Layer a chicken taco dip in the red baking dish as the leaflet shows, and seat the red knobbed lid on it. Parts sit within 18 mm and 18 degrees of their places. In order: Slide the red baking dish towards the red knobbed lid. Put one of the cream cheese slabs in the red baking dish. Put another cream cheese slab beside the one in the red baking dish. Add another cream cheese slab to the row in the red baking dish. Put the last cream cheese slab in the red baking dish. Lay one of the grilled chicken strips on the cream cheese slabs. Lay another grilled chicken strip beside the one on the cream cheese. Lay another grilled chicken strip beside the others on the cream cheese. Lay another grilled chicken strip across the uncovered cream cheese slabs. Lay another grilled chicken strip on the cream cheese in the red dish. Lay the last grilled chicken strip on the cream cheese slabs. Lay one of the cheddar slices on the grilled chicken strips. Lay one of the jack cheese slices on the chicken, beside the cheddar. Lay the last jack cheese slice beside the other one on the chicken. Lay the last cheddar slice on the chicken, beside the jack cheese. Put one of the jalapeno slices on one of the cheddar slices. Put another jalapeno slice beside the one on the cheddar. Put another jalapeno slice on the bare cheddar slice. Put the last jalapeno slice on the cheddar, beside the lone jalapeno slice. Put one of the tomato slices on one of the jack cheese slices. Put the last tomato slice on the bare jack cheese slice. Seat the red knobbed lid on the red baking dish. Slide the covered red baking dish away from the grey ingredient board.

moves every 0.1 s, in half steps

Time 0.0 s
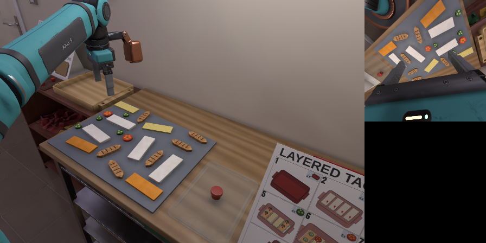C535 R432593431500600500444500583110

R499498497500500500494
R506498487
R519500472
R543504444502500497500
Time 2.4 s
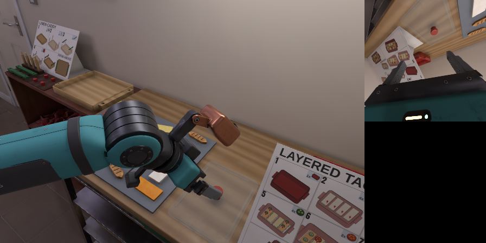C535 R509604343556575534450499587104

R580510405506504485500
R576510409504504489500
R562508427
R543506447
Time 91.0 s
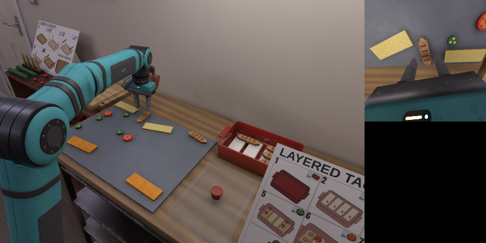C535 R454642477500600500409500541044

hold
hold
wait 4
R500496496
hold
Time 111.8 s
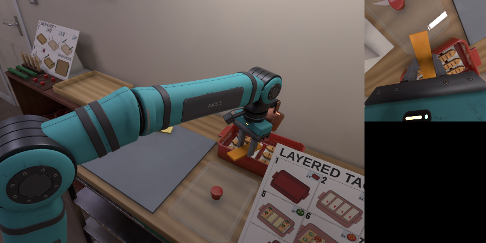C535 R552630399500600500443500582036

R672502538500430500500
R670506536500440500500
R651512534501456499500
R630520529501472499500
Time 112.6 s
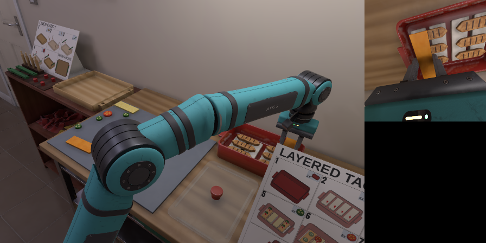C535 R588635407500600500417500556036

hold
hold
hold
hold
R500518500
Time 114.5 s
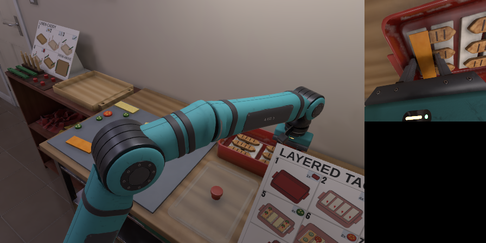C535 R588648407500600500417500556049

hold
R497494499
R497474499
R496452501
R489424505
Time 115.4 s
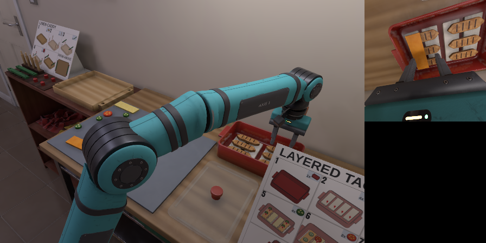C535 R580633411500600500420500559049

R344484565500544500511
R338498569500552500500
R336502569500556500500
R334504569501558501500
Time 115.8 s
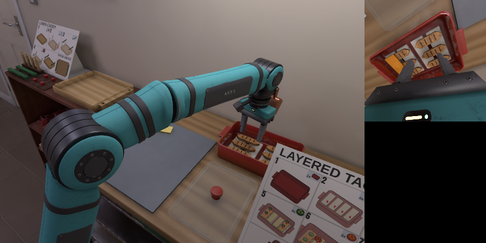C535 R555631422501600500438501578060

R335504568502560501500
R336506568502560501500
R336506569501560503500
R335506569501560503500
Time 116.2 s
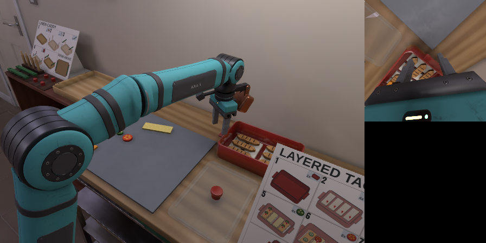C535 R529633433501600500467500594060

R336504569501560503500
R335504569500560500500
R336506569500558500500
R335508570502554500500
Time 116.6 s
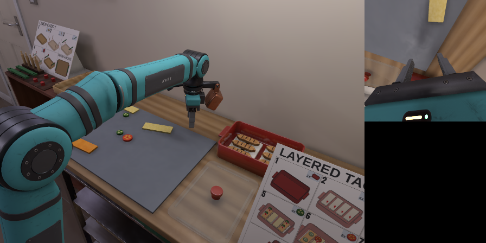C535 R502634445501600499500501600060

R340514568502546502500
R354522561502534502500
R374530552500522502500
R413534535
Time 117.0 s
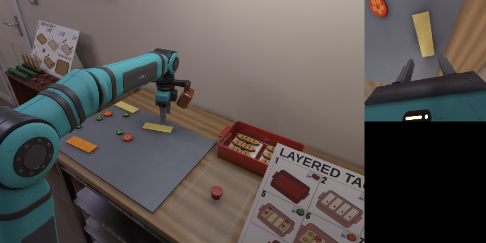C535 R478637455501600500522500598060

R447532522
R477524507
R490516502
hold
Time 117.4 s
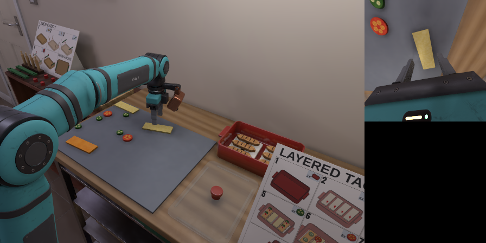C535 R472642458500600499524500597060

R500502498
hold
hold
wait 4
R501496496
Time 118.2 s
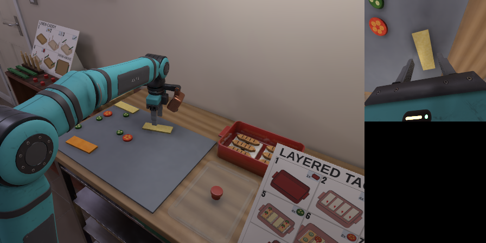C535 R472643458500600500523500597060

hold
hold
hold
hold
R500514498
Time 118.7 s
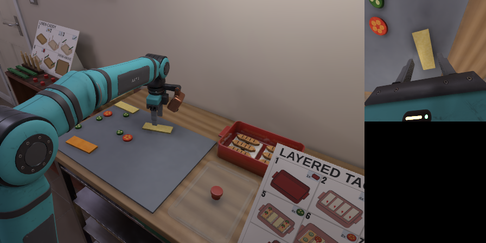C535 R472643458500600500523500597060

R500530498
R500548498
R500554498
R500546498
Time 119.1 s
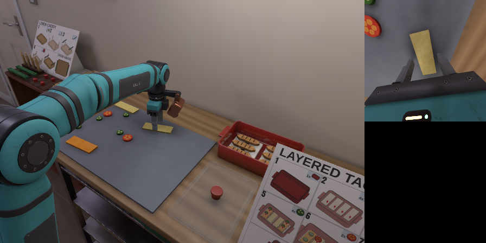C535 R472650458500600500523500597060

R499532496
hold
R499504496500500500479
hold
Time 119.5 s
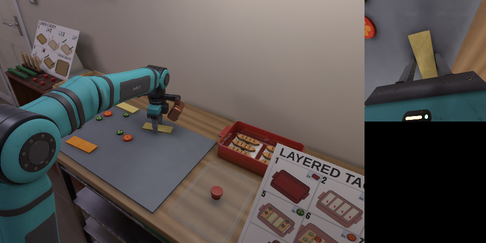C535 R472653458500600500523500597043

R500498498
hold
R500494498
R500476498
R501452498
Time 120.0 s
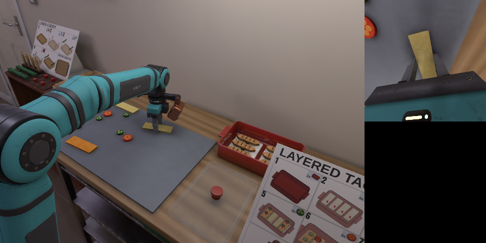C535 R472652458500600499523501597041

R509416494502498500500
R524392488502496500500
R559390472500486500500
R597406457500474500500
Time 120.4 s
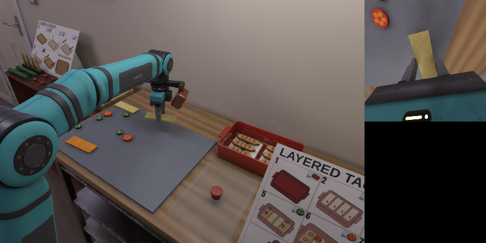C535 R477637456500600500519500598041

R631436443500458500500
R651460435500446500500
R659478432500440500500
R664490428500436500500
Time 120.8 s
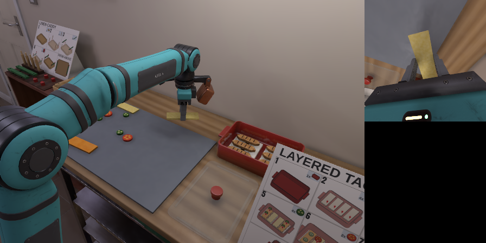C535 R498630447500600500495500600041

R664496428500434498500
R666500428500434498500
R667498429500434498500
R667498430501434498500
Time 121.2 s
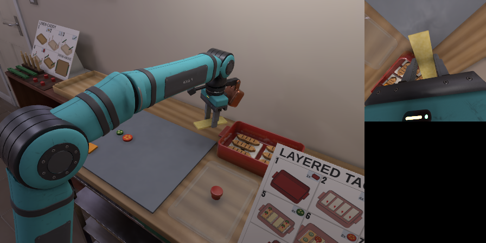C535 R527630435499600500455499590041

R667498430499434497500
R666500428499436497500
R665502429498440499500
R662504429498446499500
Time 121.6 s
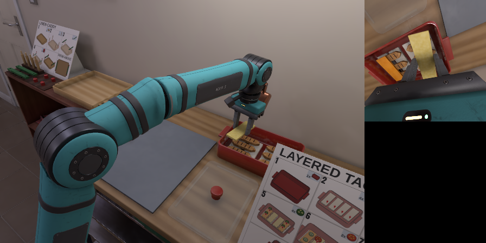C535 R554630424499600500427499569041

R649510436499458499500
R628518443500472497500
R591524460
R556526475
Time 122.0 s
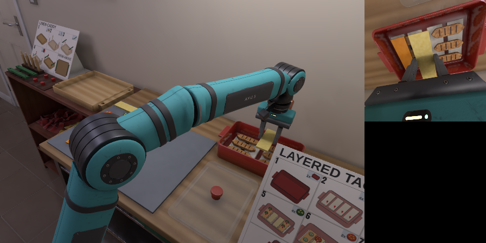C535 R574633416500600500417500556041

R525522487
R509514496500500500500
R502508499
hold
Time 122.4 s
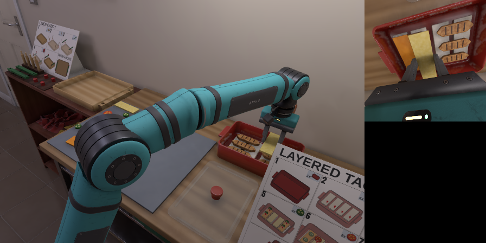C535 R576636415500600500417500556041

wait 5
R497498499
hold
hold
R497518499
R497540502
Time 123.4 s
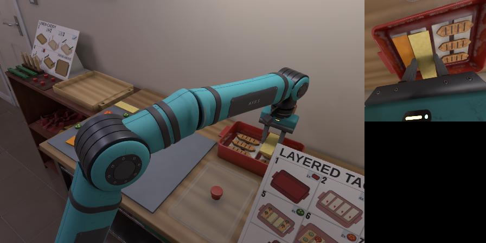C535 R576637415500600500417500556041

R498556501
R498556501
R497544499
R497528499
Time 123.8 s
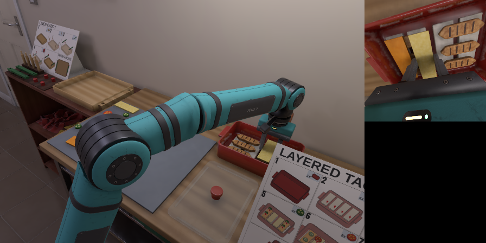C535 R576646415500600500417500556041

R497514499
R499504498
hold
hold
hold
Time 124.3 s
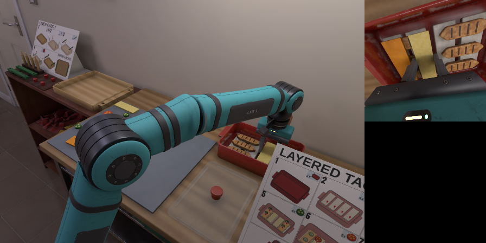C535 R576648415500600500417500556041

R499498498500500500508
hold
hold
R497498499
R497494499
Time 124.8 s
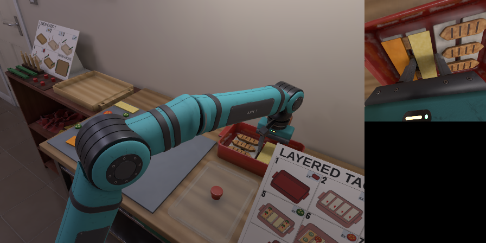C535 R576648415500600500417500556049

R497476499
R497452499
R491426504
R476410511500498500500
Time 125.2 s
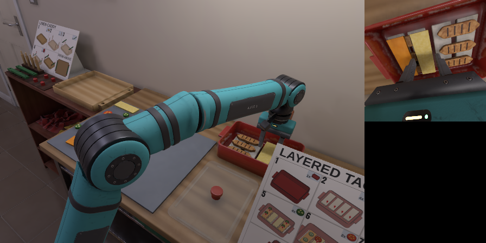C535 R575640416500600500417500556049

R440418533500494500500
R402438554500486500500
R370462572500476500500
R355482581500466500511
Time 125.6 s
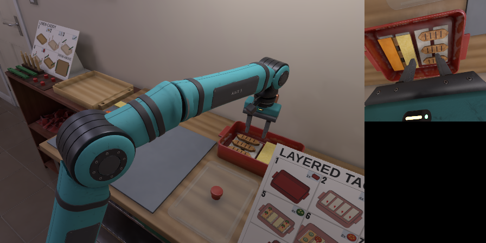C535 R560631424500600500413500549049

R348496585500456500500
R346500586500450500500
R346502587500444500500
R346504584501442502500
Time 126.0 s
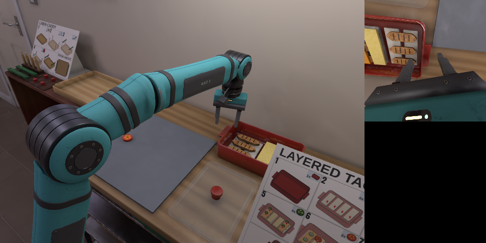C535 R536631439501600499403501523060

R345504585501442502500
R345504585500442502500
R344504586502442502500
R345504587502442502500
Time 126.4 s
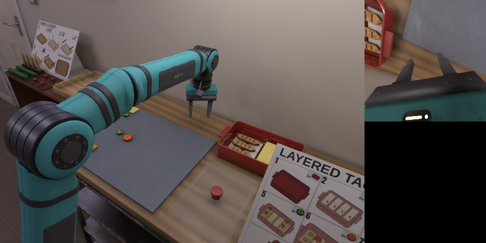C535 R511632453500600499400500491060

R345504586502442502500
R345504586500442500500
R347504586500440500500
R347504585501440502500
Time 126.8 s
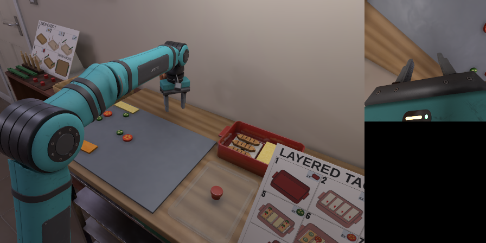C535 R487633467501600499409501459060

R346502585501442503500
R346504584501442503500
R345504587502444501500
R345504586502446501500
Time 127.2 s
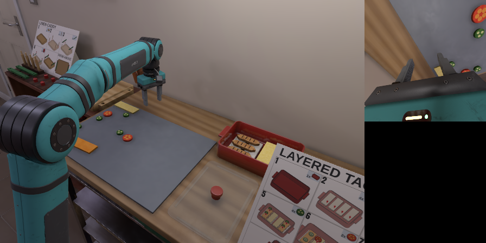C535 R462634481501600500426500433060

R346508587502454501500
R348512584500462503500
R364522576500474503500
R385530564501484502500
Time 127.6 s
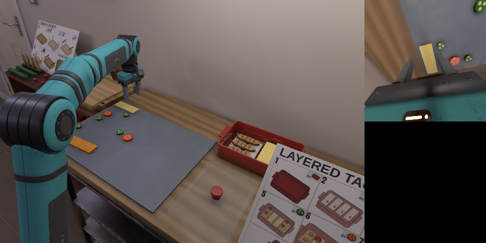C535 R439637494500600500441500419060

R421534544
R451532525
R478524510
R491516504
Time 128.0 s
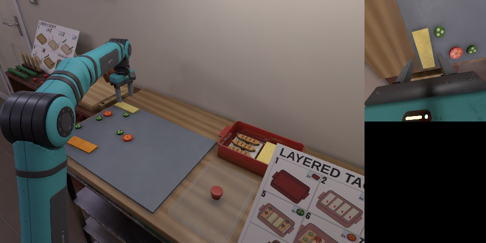C535 R431642499500600500443500418060

R497508500
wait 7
R499496496
hold
hold
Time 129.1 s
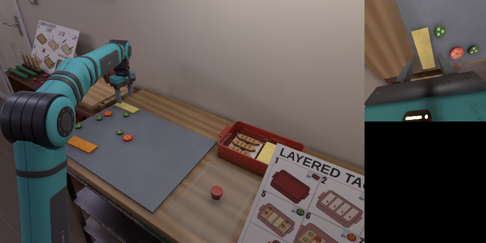C535 R430643499500600500443500418060

R502514496
R504532495
R504548495
R504552495500498500500
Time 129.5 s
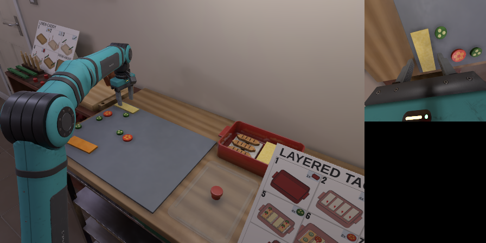C535 R431647499500600500443500418060

R501544494
R501530497
R499516496
R501504497500500500479
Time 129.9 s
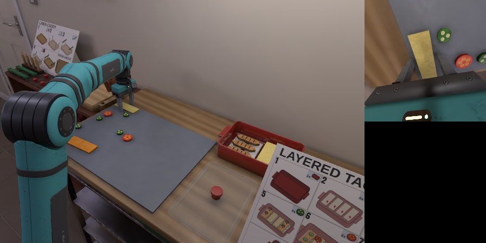C535 R431653498500600500444500417060

hold
hold
hold
R499494498
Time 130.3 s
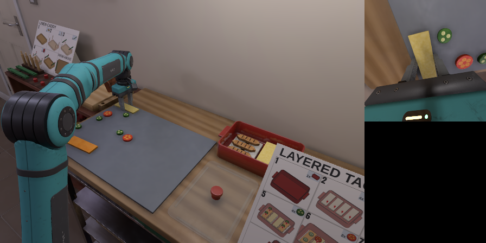C535 R431654498500600500443500417041

R499476498
R501452497
R507416493500502500500
R520392484500504500500
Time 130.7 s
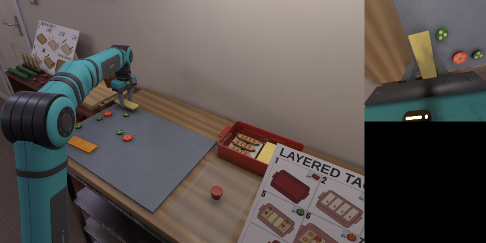C535 R432646498500600500443500418041

R552390467500510500500
R587406447500520500500
R621434428500532500500
R640458419500542500500
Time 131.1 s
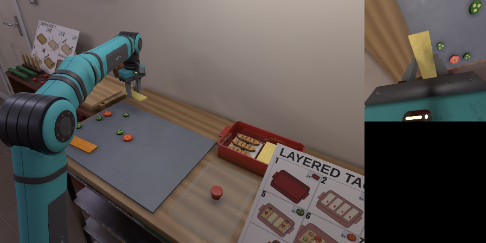C535 R446632490500600500434500425041

R647478414500552500500
R650488411499558499500
R651494410499562499500
R653496411500562497500
